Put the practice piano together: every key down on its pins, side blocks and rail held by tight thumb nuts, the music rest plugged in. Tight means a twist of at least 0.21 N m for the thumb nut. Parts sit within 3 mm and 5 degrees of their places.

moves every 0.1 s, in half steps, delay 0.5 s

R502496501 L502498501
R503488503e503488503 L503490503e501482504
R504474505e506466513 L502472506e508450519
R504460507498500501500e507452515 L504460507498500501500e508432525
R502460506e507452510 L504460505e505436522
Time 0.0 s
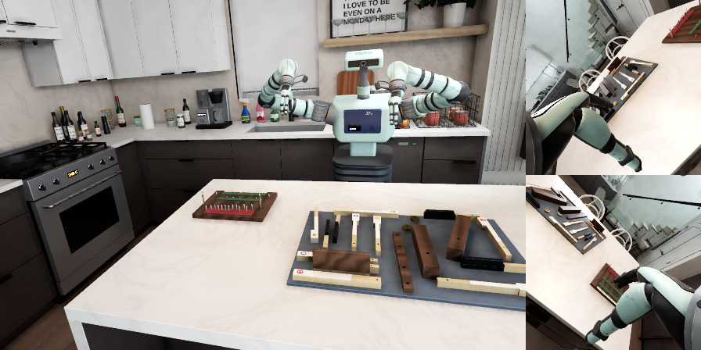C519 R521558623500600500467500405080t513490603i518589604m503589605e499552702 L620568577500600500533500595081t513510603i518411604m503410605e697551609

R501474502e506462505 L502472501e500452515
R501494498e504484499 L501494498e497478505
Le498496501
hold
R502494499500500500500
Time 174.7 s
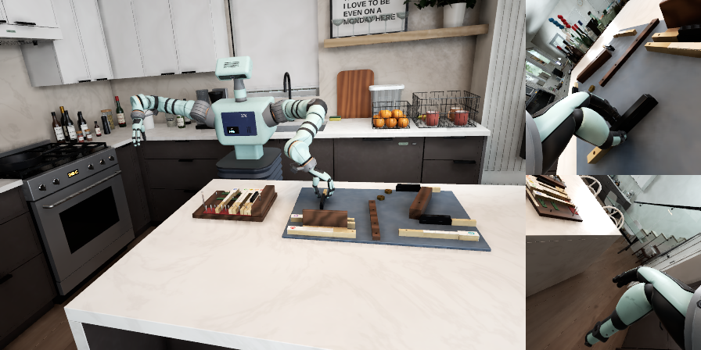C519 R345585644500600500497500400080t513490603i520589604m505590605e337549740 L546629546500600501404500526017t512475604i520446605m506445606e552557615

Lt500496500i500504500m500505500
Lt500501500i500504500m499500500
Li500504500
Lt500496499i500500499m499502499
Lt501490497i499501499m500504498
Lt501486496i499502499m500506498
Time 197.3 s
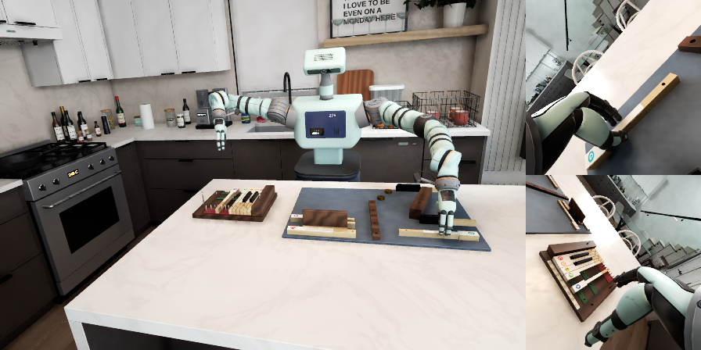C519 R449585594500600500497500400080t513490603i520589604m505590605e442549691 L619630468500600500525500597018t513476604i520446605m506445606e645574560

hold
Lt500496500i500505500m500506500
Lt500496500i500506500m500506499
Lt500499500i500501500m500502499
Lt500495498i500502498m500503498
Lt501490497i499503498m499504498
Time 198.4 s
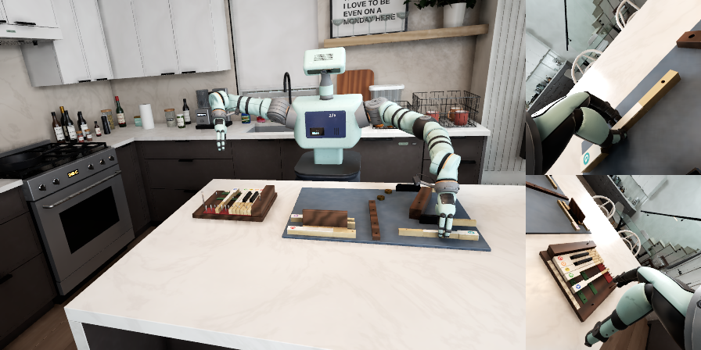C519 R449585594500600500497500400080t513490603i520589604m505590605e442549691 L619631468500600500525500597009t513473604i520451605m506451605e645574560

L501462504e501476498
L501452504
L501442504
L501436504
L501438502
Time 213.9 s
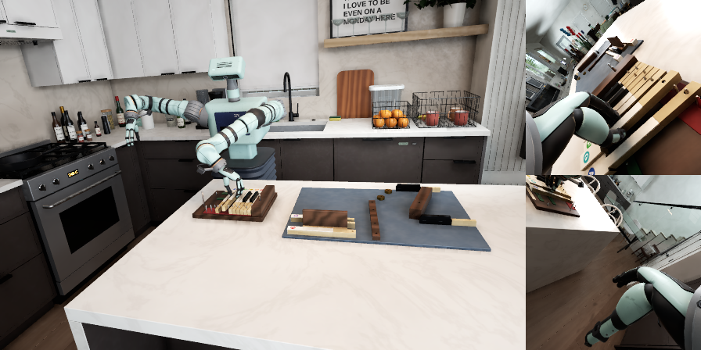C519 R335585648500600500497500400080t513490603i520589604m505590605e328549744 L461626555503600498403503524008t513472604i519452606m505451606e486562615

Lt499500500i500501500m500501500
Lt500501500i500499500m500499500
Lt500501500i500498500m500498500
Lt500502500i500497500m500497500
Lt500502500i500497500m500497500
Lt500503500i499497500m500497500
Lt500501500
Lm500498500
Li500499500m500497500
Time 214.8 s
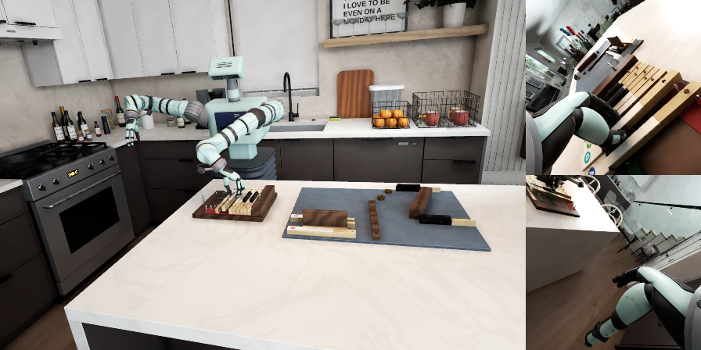C519 R335585648500600500497500400080t513490603i520589604m505590605e328549744 L461625555503600498403503524012t513474605i519450606m505450606e486562615

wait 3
L504478501m500497501
L504458501
L503444503i501499500m500499500
L501438504m500501500
L503440503
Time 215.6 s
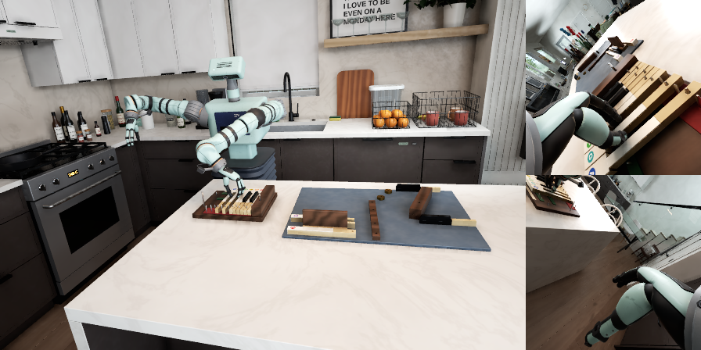C519 R335585648500600500497500400080t513490603i520589604m505590605e328549744 L461625555503600498403503524017t513476605i519446606m505447605e486562615

L503450503
L503472503
hold
L504496501
hold
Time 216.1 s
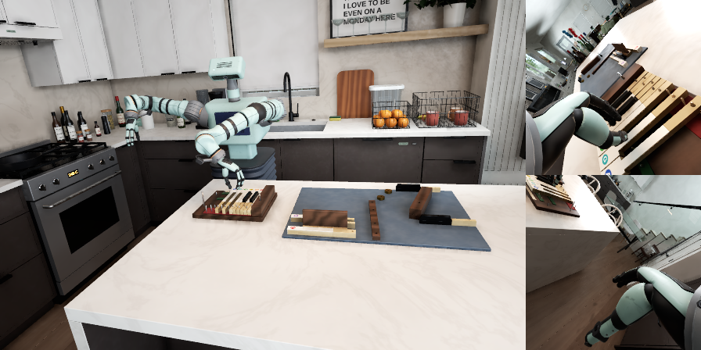C519 R335585648500600500497500400080t513490603i520589604m505590605e328549744 L461613555503600497403503524018t513476605i519446606m505445606e487553615

hold
B500505500
B500513500
B500522500
L513500501 B500531500
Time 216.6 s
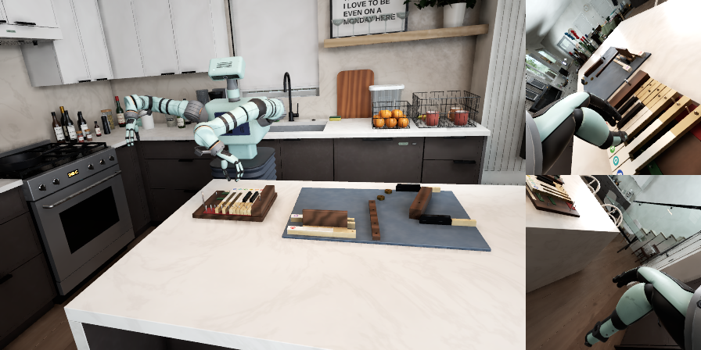C519 R335585648500600500497500400080t513490603i520589604m505590605e328549744 L461608555503600498403503524018t513476605i520445606m505445606e487552616

B500539500
B500546500
B500553500
B500559500
B500563500
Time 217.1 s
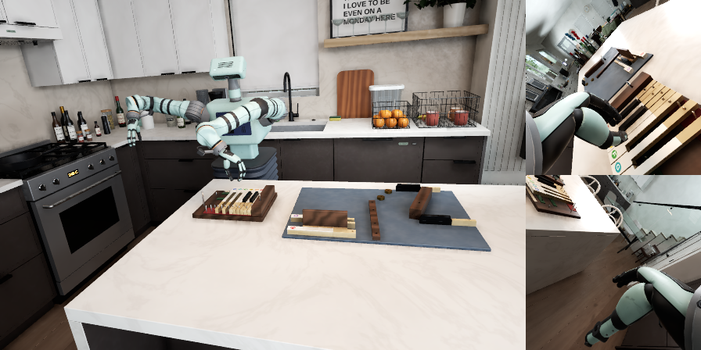C519 R341585646500600500497500400080t513490603i520589604m505590605e337548741 L467608553503600498403504524018t513476605i520445606m505445606e497552613

B500566500
B500568500
B500569500
B500569500
B500566500
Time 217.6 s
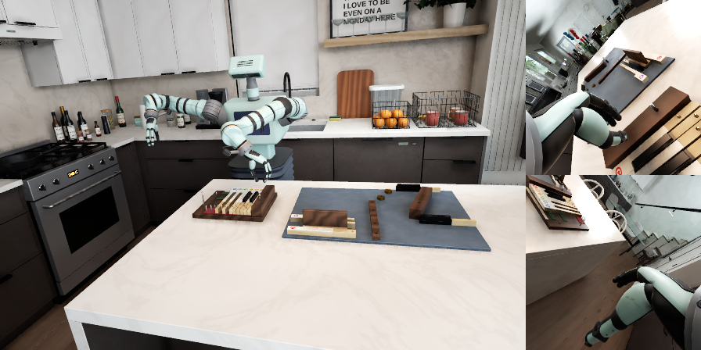C519 R369585638500600500497500400080t513490603i520589604m505590605e365549733 L494608545503600498403503524018t513476605i520445606m505445606e525552605

B500563500
B500559500
B500553500
B500547500
B500539500
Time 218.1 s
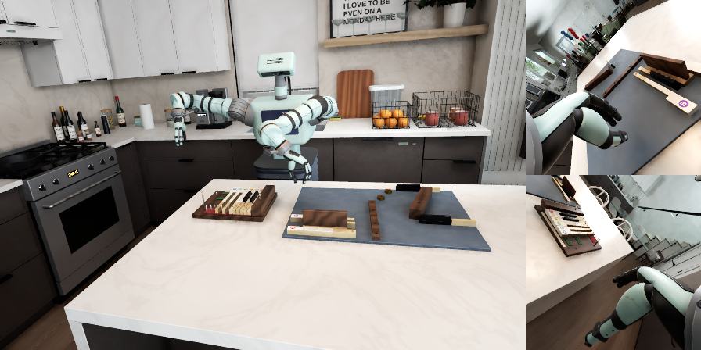C519 R405585627500600500497500400080t513490603i520589604m505590605e401549723 L531608534503600498403503524018t513476605i520445606m505445606e560552594

B500531500
B500522500
B500513500
hold
hold
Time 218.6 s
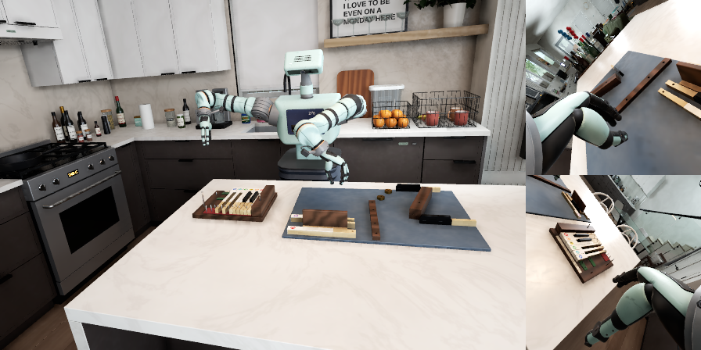C519 R434584619500600500497500400080t513490603i520589604m505590605e428549715 L559609526502600498403503524018t513476605i520445606m505445606e587552586

hold
hold
hold
hold
hold
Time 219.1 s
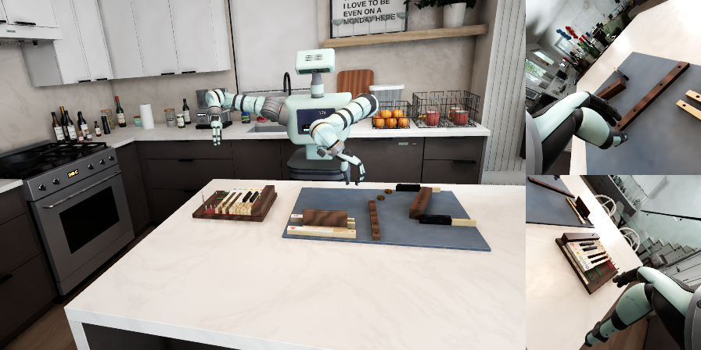C519 R442584617500600500497500400080t513490603i520589604m505590605e434549713 L567609524503600498403503524018t513476605i520445606m505445606e593552585

hold
hold
hold
L517492508500508500500
L533488513500518500500
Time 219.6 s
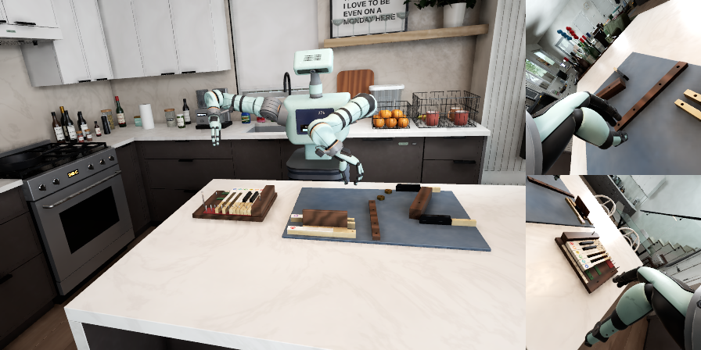C519 R441585617500600500497500400080t513490603i520589604m505590605e434549713 L567608524503600498403503524018t513476605i520445606m505445606e593552585

L550490521500528500500
L562496528502538499500
L572496533502546499500
L580498537502550501500
L582498539504552501500
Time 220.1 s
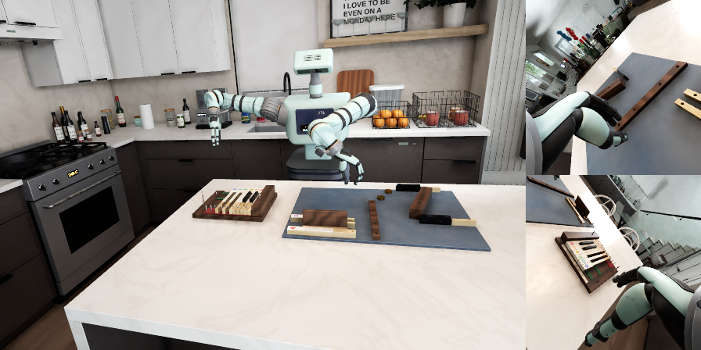C519 R441585617500600500497500400080t513490603i520589604m505590605e434549713 L568608525503600497404504528018t513476605i520445606m505445606e599548584

L584498538504552499500
L584498538502552499500
L584498538502552499500
L583498536504552499500
L583498536504552501500
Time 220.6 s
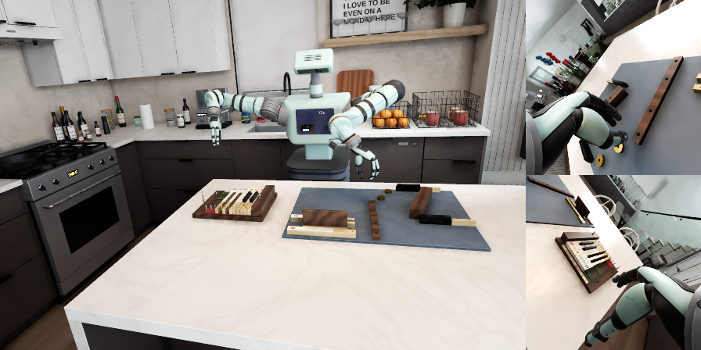C519 R441585617500600500497500400080t513490603i520589604m505590605e434549713 L586607533502600497423503564018t513476605i520445606m505445606e633540586

L583502536502552501500
L581506537502552499500
L581516537502552499500
L579524535502552501500
L567534531502544501500
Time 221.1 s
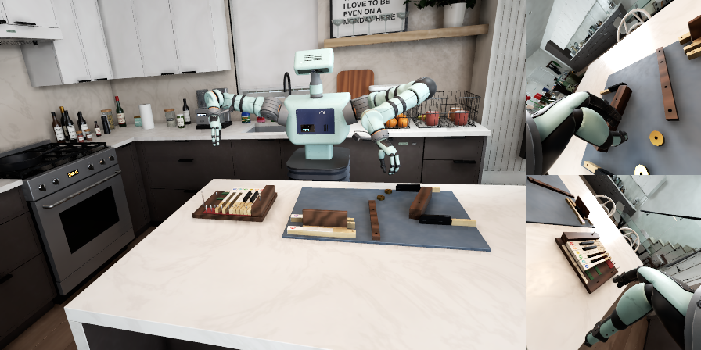C519 R441585617500600500497500400080t513490603i520589604m505590605e434549713 L609607543501600498464502593018t513476605i520445606m505445606e666544604

L552540522502532501500
L533538513502520501500
L517532508502510499500
L507518504
hold
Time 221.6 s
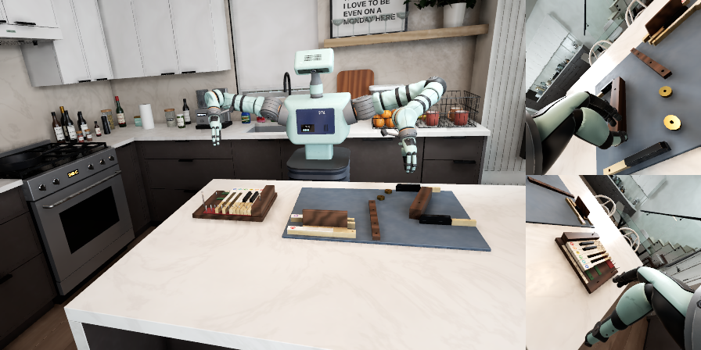C519 R441584617500600500497500400080t513490603i520589604m505590605e434549713 L630612552500600499512501599018t513476605i520445606m505445606e683545629

L501498502500500500500
hold
hold
hold
hold
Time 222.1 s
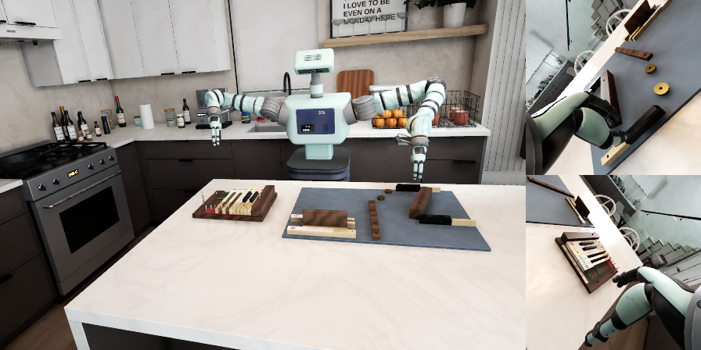C519 R441585617500600500497500400080t513490603i520589604m505590605e434548713 L637620555500600500525500597018t513476605i520445606m505445606e684546631

L499496502
L497496503
hold
hold
hold
L502510501
